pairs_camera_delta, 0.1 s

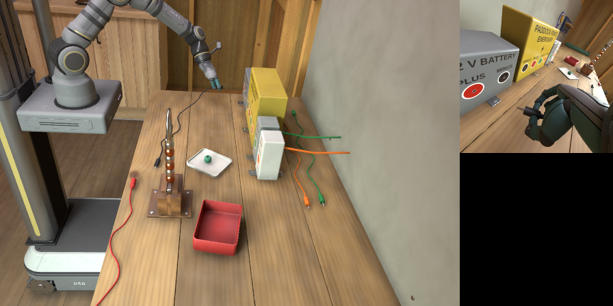R -46 -246 1342, 28 71 65, 19 62 -76, 3, tips 14 27 90, 18 47 92, 5 38 52. Base. Camera 644, 8 -81 -58

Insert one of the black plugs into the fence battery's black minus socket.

position x=+50 y=+24 z=-13 rotation rx=-1.9 ry=+10.8 rz=-1.5 grip=-3 thumb thumb_x=+2 thumb_y=+12 thumb_z=-5 index index_x=-1 index_y=-11 index_z=-6 middle middle_x=+0 middle_y=-1 middle_z=+1 | base forward=+0 left=+0 turn_left=+0.0
